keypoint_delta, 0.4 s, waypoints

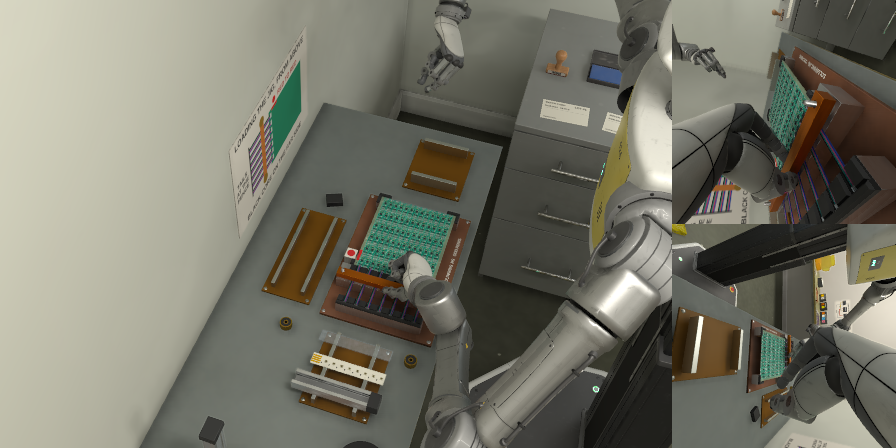R 227 1254 1464, -58 76 -27, 43 0 -90, 3, tips 16 37 135, 17 65 136, 7 47 80, -11 43 71. L 135 1412 1008, -59 75 29, -32 11 -94, 5, tips 16 -36 134, 18 -65 136, 7 -49 68, -11 -47 60. Base. Camera 1465, 1 77 64, 100 -1 0

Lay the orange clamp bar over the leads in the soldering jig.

R500500500498500504502500496t500500500i500500500m500500499r500500499 L500501500498500493503499506t499506500i500494500m500501500r500501500 B500500500
